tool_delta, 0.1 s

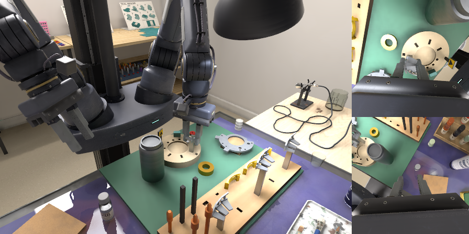R -202 289 395, 41 91 -11, -26 0 -97, 35. L 48 407 561, -2 100 0, -87 -2 49, 27. Base. Camera 488, 0 51 86, 100 0 0

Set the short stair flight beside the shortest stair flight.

R500500500 L500500512500501500498 B500500500
